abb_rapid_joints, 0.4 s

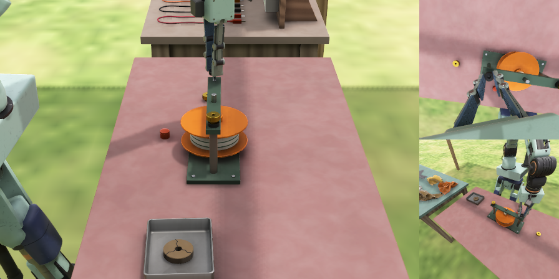R joints -33 40 11 85 -8 55 18, 460 364 169, 0 0 -100, 47 -88 0, 23. Torso joints 395. Base. Camera 570 -1074 805, -7 86 -50, 100 8 -1
MoveAbsJ [-32.8,40.5,11.0,85.3,-8.5,54.9,17.7], vmax, fine, tool0;
g_MoveTo 22.9;
Set_torso [395.2];
Set_base [0.0,0.0,0.0];

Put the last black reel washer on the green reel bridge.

MoveAbsJ [-33.0,42.0,10.7,85.8,-8.8,53.0,18.0], vmax, fine, tool0;
g_MoveTo 0.2;
Set_base [-0.1,-0.1,0.0];
